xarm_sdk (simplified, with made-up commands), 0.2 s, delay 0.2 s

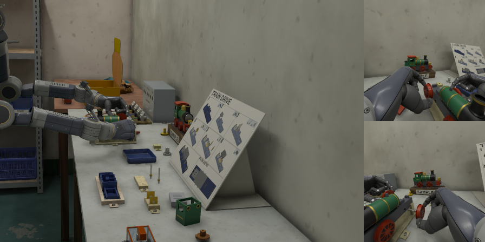R 600 -57 57, 25 77 -59, 92 0 40, 21, tips 16 22 124, 15 71 125, 6 45 63, -10 43 56, -22 42 50. L 601 85 98, 24 -75 -61, -92 3 -40, 22, tips 15 -21 124, 15 -72 125, 7 -44 67, -10 -41 59, -21 -41 54. Base. Camera 323 -1799 517, 27 94 -22, 96 -27 5
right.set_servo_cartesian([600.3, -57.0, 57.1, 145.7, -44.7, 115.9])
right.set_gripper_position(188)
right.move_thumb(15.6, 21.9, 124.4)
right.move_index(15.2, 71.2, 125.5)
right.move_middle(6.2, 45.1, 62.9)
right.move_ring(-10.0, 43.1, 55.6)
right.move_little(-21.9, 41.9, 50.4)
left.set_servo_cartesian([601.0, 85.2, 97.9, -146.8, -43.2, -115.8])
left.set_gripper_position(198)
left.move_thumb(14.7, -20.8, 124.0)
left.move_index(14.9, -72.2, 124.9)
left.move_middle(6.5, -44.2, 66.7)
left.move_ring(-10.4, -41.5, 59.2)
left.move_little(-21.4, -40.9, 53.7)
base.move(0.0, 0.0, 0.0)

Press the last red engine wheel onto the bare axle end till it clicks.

right.set_servo_cartesian([600.1, -52.9, 52.5, 145.4, -44.5, 115.8])
right.set_gripper_position(53)
right.move_thumb(16.0, 33.2, 122.2)
right.move_index(16.4, 60.4, 123.4)
right.move_middle(6.2, 44.4, 62.7)
right.move_ring(-10.3, 42.5, 55.9)
right.move_little(-21.4, 41.5, 50.7)
left.set_servo_cartesian([601.4, 82.9, 95.2, -145.2, -44.4, -116.2])
left.set_gripper_position(65)
left.move_thumb(14.7, -27.9, 123.0)
left.move_index(15.2, -67.1, 124.2)
left.move_middle(6.6, -44.2, 66.0)
left.move_ring(-10.4, -42.5, 58.2)
left.move_little(-21.1, -40.9, 53.5)
base.move(0.1, 0.0, 0.0)
